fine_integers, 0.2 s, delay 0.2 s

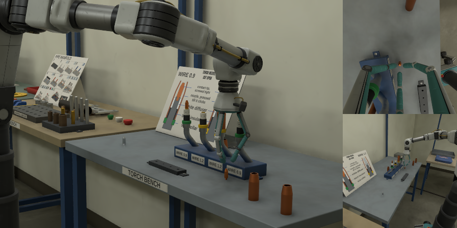R 481 -528 67, 0 0 -100, -65 76 0, 22, tips 0 -18 200, 15 9 200, -15 8 199. Base. Camera -817 -1569 482, 70 69 -17, 70 -71 1
48075,-52834,6729,-10830,29487,43,2220,0,-1771,19961,1498,876,19966,-1537,821,19912,0,0,0

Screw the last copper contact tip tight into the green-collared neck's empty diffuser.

48052,-52822,6019,-10834,29451,11,2247,0,-1687,19913,1520,898,19974,-1575,869,19928,14,0,3
